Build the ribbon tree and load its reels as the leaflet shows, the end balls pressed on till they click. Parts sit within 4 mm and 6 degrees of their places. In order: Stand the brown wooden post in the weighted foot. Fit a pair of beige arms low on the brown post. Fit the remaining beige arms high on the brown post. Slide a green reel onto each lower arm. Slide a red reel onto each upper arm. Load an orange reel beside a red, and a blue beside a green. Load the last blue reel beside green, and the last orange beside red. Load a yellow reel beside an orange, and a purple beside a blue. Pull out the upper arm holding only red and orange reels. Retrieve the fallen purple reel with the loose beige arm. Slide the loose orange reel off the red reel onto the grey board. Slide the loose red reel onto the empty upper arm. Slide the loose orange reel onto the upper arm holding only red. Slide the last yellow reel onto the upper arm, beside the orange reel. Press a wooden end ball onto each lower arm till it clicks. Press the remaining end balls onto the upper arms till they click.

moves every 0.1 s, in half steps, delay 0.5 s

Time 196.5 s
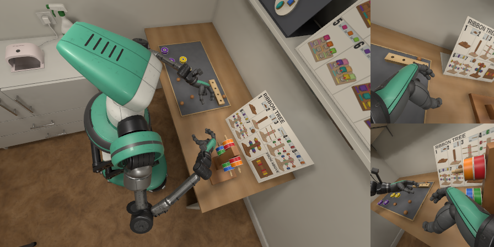C564 R551706335462554575590506542061t515509624i523585625m507585626r490540566l479539559e487718238 L565716394534561428421477443061t515491625i524415625m506415625r490460566l478461559e461698462

R532524600471490477500 L493498575522494514500
R531524602471490477500 L491498574523494512500
R531524602471490477500 L490498576523496512500
R529524601471490477500 L491498574522496514500
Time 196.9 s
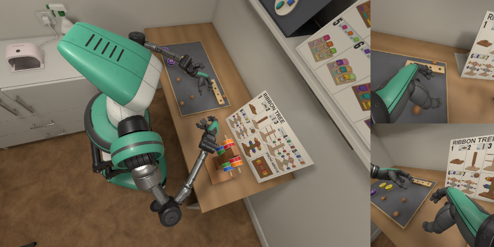C564 R557712355466574558587501549061t515509624i523585625m507585626r490540566l479539559e514715244 L563716410530575441425480437061t515491625i524415625m506415625r490460566l478461559e458691466

R529524601471490477500 L493500575522496514500
R529526601471490477500 L492500572523496512500
R528526598472490478500 L492500566521496511500
R528524594474490478500 L494498556520496510500
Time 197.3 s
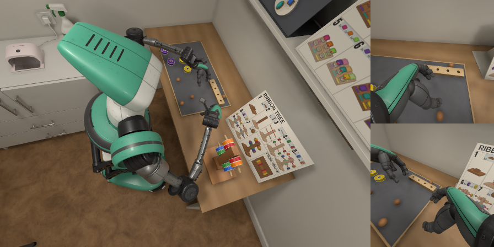C564 R564718376475589539583499556061t515509624i523585625m507585626r490540566l479539559e533716268 L561716427524586455430484431061t515491625i524415625m506415625r490460566l478461559e456686467

R524520577479492483500 L496498542514496508500
R516514554484496487500 L497500527508498506500
R509506530491498490500 L498500514506498502500
hold
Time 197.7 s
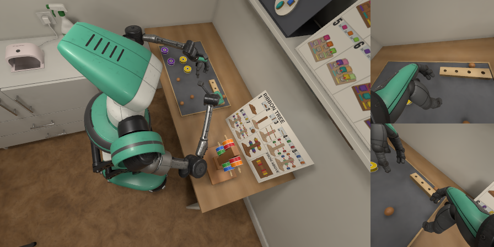C564 R571724397488598516577499563061t515509624i523585625m507585626r490540566l479539559e543710292 L559716444516594471433489427061t515491625i524415625m506415625r490460566l478461559e455684468

R502500501 L498498499502500501500
hold
hold
hold
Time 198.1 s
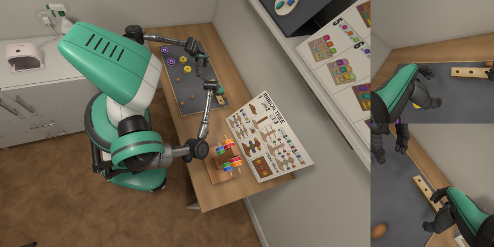C564 R576728411498600501574501567061t515509624i523585625m507585626r490540566l479539559e544703312 L558716453511597480435492424061t515491625i524415625m506415625r490460566l478461559e455683468

B500500501
B501501509
B504503523
B506504539
B508506551
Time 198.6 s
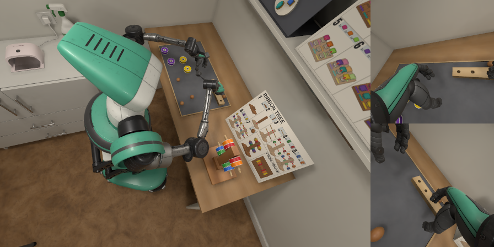C564 R576728411499600501574500568061t515509624i523585625m507585626r490540566l479539559e544702313 L557716453511598481435492424061t515491625i524415625m506415625r490460566l478461559e455683468

B509507561
B510508568
B510508571
R498498499 B510508569
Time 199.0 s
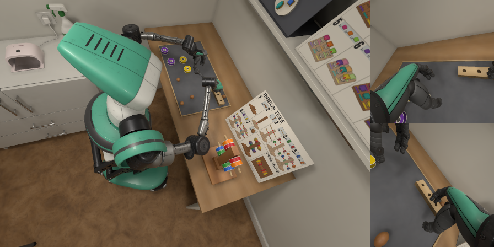C564 R573728418499600501570499571061t515509624i523585625m507585626r490540566l479539559e545702317 L553716458512598482439492421061t515491625i524415625m506415625r490460566l478461559e452683469

B509507564
B508506555
B506505543
B504503528
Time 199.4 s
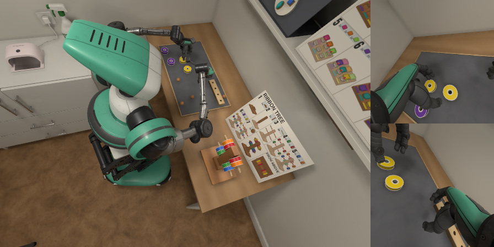C564 R559728444499600501556500583061t515509624i523585625m507585626r490540566l479539559e550702338 L531716480515598484455492411061t515491625i524415625m506415625r490460566l478461559e431683471

B502501513
hold
hold
hold
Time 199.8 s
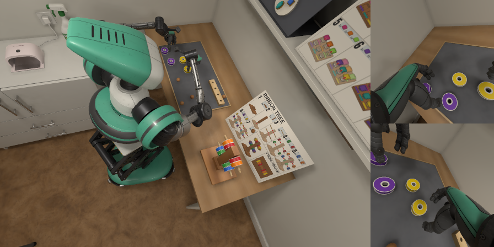C564 R541728466499600500540500592061t515509624i523585625m507585626r490540566l479539559e551702361 L507716497518598487472492404061t515491625i524415625m506415625r490460566l478461559e409683469

hold
R503502499 L495512511504500506500
R505502498 L491528522508498512500
R507504499500502500500 L488544534512496518500
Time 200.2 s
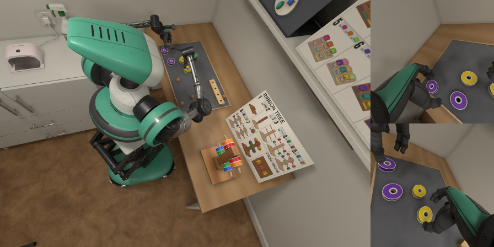C564 R537728470499600501537500593061t515509624i523585625m507585626r490540566l479539559e551702368 L502716499518598487475492403061t515491625i524415625m506415625r490460566l478461559e403683468

R509504499 L484552543515496521500
R507504499 L486544538513498516500
R505502498 L489530526510498513500
L494514510
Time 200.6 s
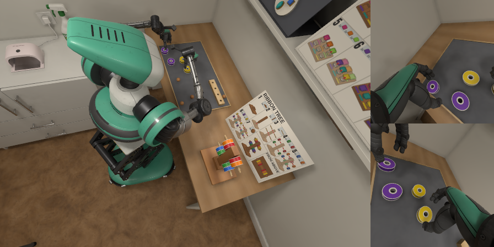C564 R537729470499600501537500593061t515509624i523585625m507585626r490540566l479539559e551702367 L501718501515598489476493403061t515491625i524415625m506415625r490460566l478461559e403683468

L497504501
hold
L500500500
hold
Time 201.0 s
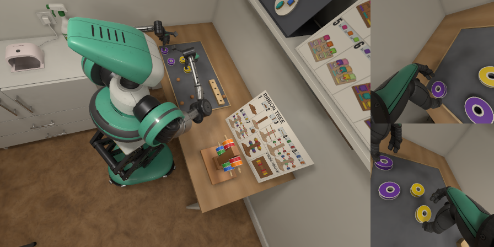C564 R539730470499600501537500593061t515509624i523585625m507585626r490540566l479539559e551703367 L498728509502600498479499402061t515491625i524415625m506415625r490460566l478461559e407686468

hold
hold
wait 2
L497498501
hold
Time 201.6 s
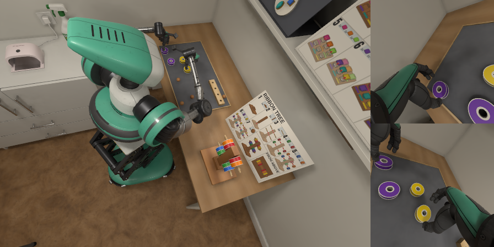C564 R539730469499600501537500593061t515509624i523585625m507585626r490540566l479539559e552703366 L497729510500600500479500402061t515491625i524415625m506415625r490460566l478461559e407687468

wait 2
R499512497 L498510499
R499524497 L496522498503500499500
R498536499 L498530499
R498540499t500503500i500497500m500497500 L500534500t500498500i500503500m500503500
R500536500t500506500i500495500m500495500 L501532498t500496500i500505500m500505500
R501526498i500495500m500495500 L500522500t500496500i500505500m500505500
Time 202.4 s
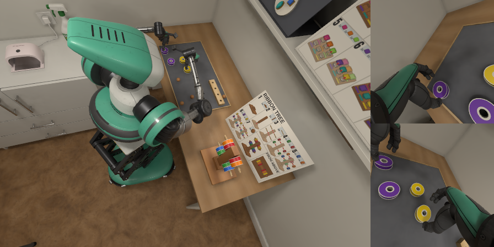C564 R539730470499600501537500593061t515509624i523585625m507585626r490540566l479539559e552703367 L497729510500600500479500402061t515491625i524415625m506415625r490460566l478461559e407687468

R500512500t500505500i500495500m500494500 L498510499t500496500i500505500m500505500
Rt500504500i500495500m500494500 Lt500496500i500505500m500505500
R498500499t500499500i500495500m500498500 Lt500496500i500505500m500505500
Rt500503500i500499500m500498499 Lt500500499i499500500m501500500
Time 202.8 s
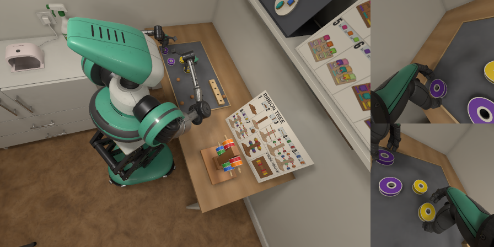C564 R538737469499600501537500593060t515509624i523584625m507584626r490540566l479539559e551706365 L496735510501600501479501402060t515491625i524416625m506416625r490460566l478461559e406689468

Rt501509500i500499500m500497499r500500498l500500498 Lt500494499i499502499m500501499
R500496500t501515498i500497499m500495498r500500497l501500497 L501496498t501489499i499504500m500503499r500500497l501499498
R500480500i500495499m499494498r500500497 L500486500t501486499i500506500m499506499
R497460497499500502500t501514498i499493499m499492498r500500497l501501497 L501470498t501488499i500506499r500500497l501500497
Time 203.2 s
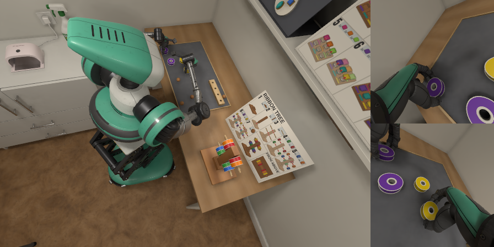C564 R539740469499600501537500593049t515514624i523578625m507578626r490540566l479539559e550707365 L496738510501600501479501402050t515487625i524422625m506422625r490460566l478461559e406689467

R482440480503502508500t500513498r500500497 L507452488495500496500t500487499i500509499m500508499r500500497l500500498
R466428462508506516500r500500497l500500498 L514442476491502490500r500500497l500500498
R455424447512508522500r500501497l500500498e518510468 L523438460488504482500i499508499r500500497l500500498
R447424439513508527500e516514466 L530440448486506477500t501486498i499507499m500506498r500500497l500499498
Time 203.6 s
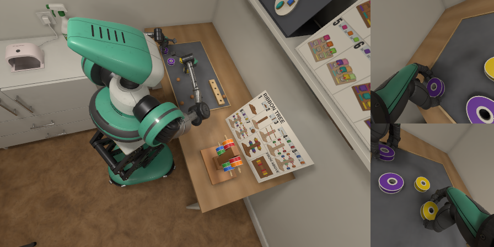C564 R538740469499600501537500593048t515515625i524578625m507578625r490540564l479539558e550707364 L496738510501600501479501402048t515486624i523422625m506423625r490460565l479461559e406689467

R447430441513508527500r500501497l500501498 L530446448483506478500
R451438447512508524500e510512476 L526454454484504480500r500499498l500499498e495486502
R461452458509506519500e510504482 L520466467489502485500
R475468472505502513500r500501499l500501499e505502489 L513478479493502491500
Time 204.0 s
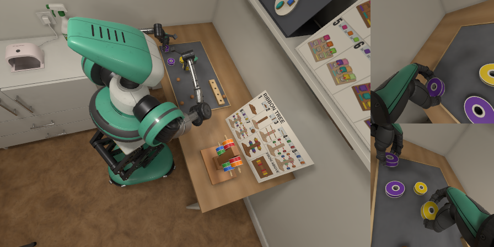C564 R534728465493600504539499592047t515516624i523577625m506578625r490540560l479540555e552707363 L498729507505600498478499402047t515486625i524424626m506424625r490460561l479460555e406687468

R486484486501500507500 L506488490495502496500r500499499l500499498
hold
R500500500499500502500 L500500500
Lr499499499
